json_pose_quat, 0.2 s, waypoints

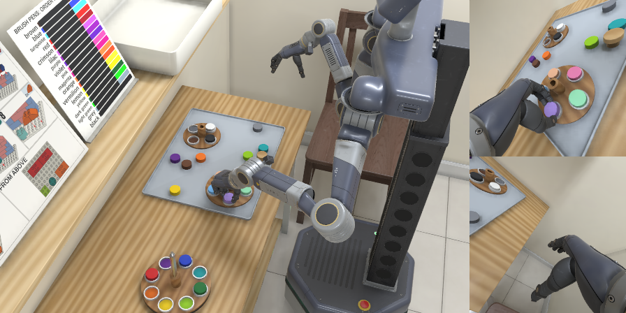R 402 -341 118, 0 0 -100, 100 0 0, 96, tips 15 -12 123, 21 106 124, 4 106 125, -13 107 122, -28 104 102. L 441 268 35, 0 0 -100, -86 50 0, 27, tips 15 -24 124, 24 -66 125, 6 -67 125, -10 -43 56, -22 -42 50. Base. Camera 63 1384 1357, 22 -68 -70, -95 -31 0
{"right": {"position": [0.402, -0.341, 0.118], "rotation": [0.001, -0.707, -0.707, 0.000], "gripper": 0.096, "thumb": [0.015, -0.012, 0.123], "index": [0.021, 0.106, 0.124], "middle": [0.004, 0.106, 0.125], "ring": [-0.013, 0.107, 0.122], "little": [-0.028, 0.104, 0.102]}, "left": {"position": [0.441, 0.268, 0.035], "rotation": [0.001, -0.498, 0.867, 0.001], "gripper": 0.027, "thumb": [0.015, -0.024, 0.124], "index": [0.024, -0.066, 0.125], "middle": [0.006, -0.067, 0.125], "ring": [-0.010, -0.043, 0.056], "little": [-0.022, -0.042, 0.050]}, "base": [0.000, 0.000, 0.000]}

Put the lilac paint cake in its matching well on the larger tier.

{"right": {"rotation": [0.001, -0.707, -0.707, -0.001]}, "left": {"position": [0.441, 0.268, 0.034], "gripper": 0.013, "thumb": [0.015, -0.027, 0.124], "index": [0.024, -0.064, 0.125], "middle": [0.006, -0.066, 0.125], "ring": [-0.010, -0.043, 0.055], "little": [-0.021, -0.042, 0.050]}}
